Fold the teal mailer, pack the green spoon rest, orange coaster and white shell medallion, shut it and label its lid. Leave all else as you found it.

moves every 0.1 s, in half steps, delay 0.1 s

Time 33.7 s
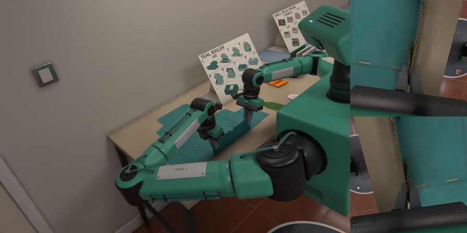C532 R552683497483598487438500578005e645641542 L511682463515598513563501423006e447641383

R496500496502498500540 L496498496500502500540
R502500498502498500540 L502498498500502500540
R502500498500498500540 L502498500500502500540
R500498498500498500527 L502500500500500500527
L502500498
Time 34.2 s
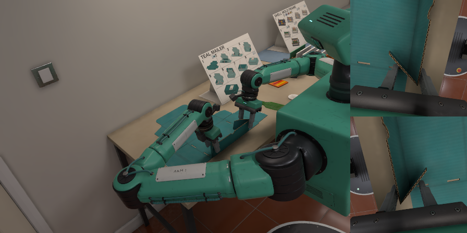C532 R550683495483598487437500578052e642641542 L509682462515598513563501422046e446640381

hold
R507498505 L495498493
R537498530 L463496472
R568496558500506500500 L430496447498496500500
R568494570498530496500 L417496448496472500500
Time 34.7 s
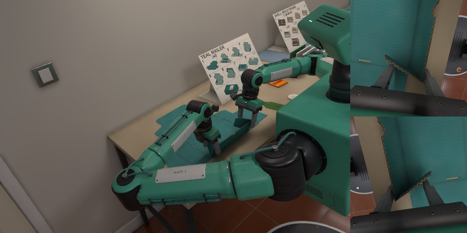C532 R553683498483598487437499578060e647641542 L506682460515598513563501422060e446640377

R550496570497556492500e567484492 L419496466492444499500
R530500568495576489500e541486495 L425498485488424499500
R519500565493584487500e523492497 L434500496486414498500e498488480
R515500562493588487500e514496498 L438500499486412498500
R515500558495588487500e508494499 L438500497486412498500
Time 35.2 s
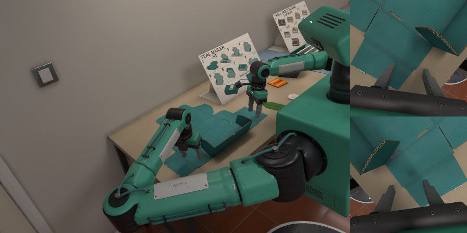C532 R565683517485599492485506599060e664638540 L485682452510599512593494465060e445638360

R516504556495588487500e502494500 L440502497486412498500
R514506556495588487500 L442506497488412499500
R513524548495584487500 L452524498488416499500
R510540535495574489500 L464542498488426501500
R506546521499546494500 L480548500492454501500
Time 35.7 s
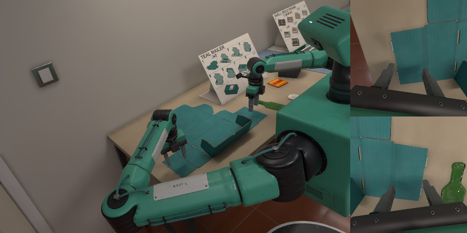C532 R569685532493600496562508578060e665637540 L470684452505600506589493545060e445637358

R503542508500518498500 L492540499498482500500
R502524500 L500522498
L502506498
hold
hold
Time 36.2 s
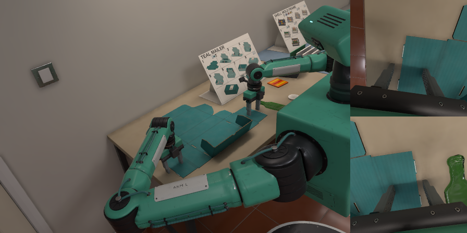C532 R569693535495600497578506563060e665640539 L467692452504600504578494563060e445640359

R493504491 L513502508500500500500e499494512
R485502486 L524500515e499500522
R484500486 L526498515e500504520
R487498488 L515496508
R491492491 L510490503
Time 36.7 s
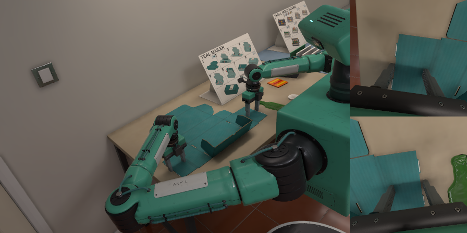C532 R567693534496600497578505563060e662640540 L470692454503600503577496563061e445640362

R493482491 L508482503
R493472489 L511472505
R491468489 L513468508
R487466486 L517466510
R486466484 L519468512
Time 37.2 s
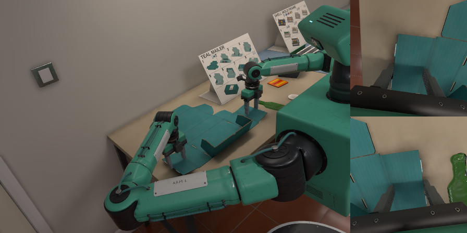C532 R566689533496600497578505563061e661639540 L471688454503600503577496564062e445639363

R486472484 L517474512
R489484489498498504497 L513484508502502496497
R504504500 L498504496
R519526512 L484526486
R518542514 L482542484
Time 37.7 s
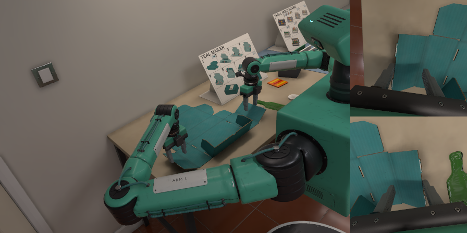C532 R565684532496600497578505563059e660637541 L472683455503600502577496563060e445637365

R511546507 L491546489
R502532498 L500530498502500500500
R495510491 L507510505
R489486489 L513486508
R489472489e481484506 L513474508
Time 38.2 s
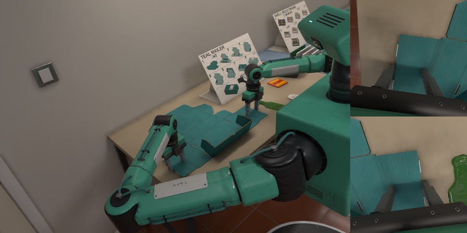C532 R567693533495600496577506563058e663641540 L470692454504600504577495563059e445641362

R485462486e481484506 L519462512
R480460482e479490506 L522460515
R478462479e477492505 L524462517
R478466479498498504485e475492505 L526466519502502496485
R475474477e475496505 L530472522
